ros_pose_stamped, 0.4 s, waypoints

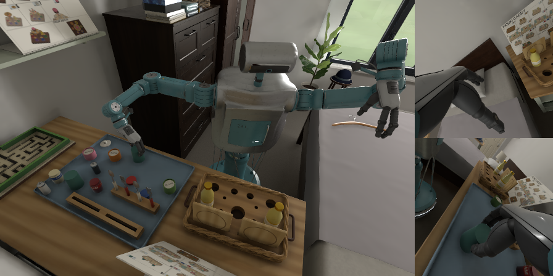R 288 -554 67, 0 0 -100, 63 78 0, 48, tips 15 16 125, 21 78 125, 4 79 125. L 431 320 394, 0 0 -100, -100 0 0, 96, tips 15 12 123, 21 -106 124, 4 -106 125. Base. Camera 986 -222 778, -75 1 -66, -3 100 4
right_pose: {position: {x: 0.2880, y: -0.5535, z: 0.0674}, orientation: {x: -0.335, y: -0.942, z: 0.000, w: 0.001}}
right_gripper: {position: 0.0476}
right_thumb: {thumb_x: 0.0151, thumb_y: 0.0157, thumb_z: 0.1245}
right_index: {index_x: 0.0213, index_y: 0.0780, index_z: 0.1254}
right_middle: {middle_x: 0.0044, middle_y: 0.0787, middle_z: 0.1253}
left_pose: {position: {x: 0.4313, y: 0.3204, z: 0.3936}, orientation: {x: 0.708, y: -0.707, z: -0.001, w: 0.001}}
left_gripper: {position: 0.0960}
left_thumb: {thumb_x: 0.0152, thumb_y: 0.0120, thumb_z: 0.1231}
left_index: {index_x: 0.0212, index_y: -0.1057, index_z: 0.1242}
left_middle: {middle_x: 0.0041, middle_y: -0.1062, middle_z: 0.1253}
base: {forward: 0.0000, left: 0.0000, turn_left: 0.000}

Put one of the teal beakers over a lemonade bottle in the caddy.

right_pose: {position: {x: 0.2884, y: -0.5514, z: 0.0815}, orientation: {x: -0.335, y: -0.942, z: 0.000, w: 0.001}}
right_gripper: {position: 0.0313}
right_thumb: {thumb_x: 0.0168, thumb_y: 0.0367, thumb_z: 0.1202}
right_index: {index_x: 0.0206, index_y: 0.0642, index_z: 0.1228}
right_middle: {middle_x: 0.0044, middle_y: 0.0708, middle_z: 0.1232}
left_pose: {position: {x: 0.4318, y: 0.3204, z: 0.3939}, orientation: {x: 0.707, y: -0.707, z: -0.001, w: 0.000}}
base: {forward: -0.0001, left: 0.0000, turn_left: 0.000}
